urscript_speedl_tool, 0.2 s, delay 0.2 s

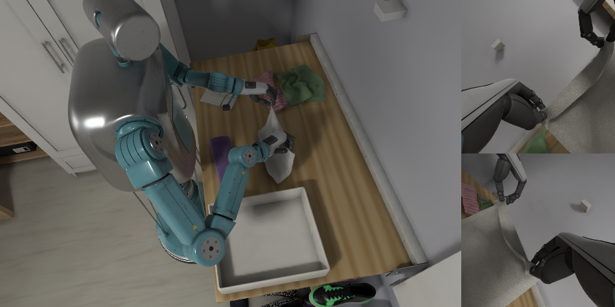R 97 924 601, 46 88 13, 62 -42 66, 1, tips 15 41 123, 21 58 125, 4 56 125. L 55 925 820, 49 87 4, -87 49 1, 0, tips 17 -43 122, 23 -58 125, 4 -55 124. Base. Camera 1915, -9 84 54, 99 11 0

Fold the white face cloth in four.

speedl(in_tool([-0.004, 0.008, 0.010, 0.04, 0.01, 0.00]), a=5) # right
rq_move(255) # right
set_thumb([0.000, 0.000, 0.000]) # right
set_index([0.000, 0.000, 0.000]) # right
set_middle([0.000, 0.000, 0.000]) # right
speedl(in_tool([-0.005, -0.010, 0.008, -0.02, 0.01, -0.01]), a=5) # left
rq_move(255) # left
set_thumb([0.000, 0.000, 0.000]) # left
set_index([0.000, 0.000, 0.000]) # left
set_middle([0.000, 0.000, 0.000]) # left
set_base([0.000, 0.000, 0.00])
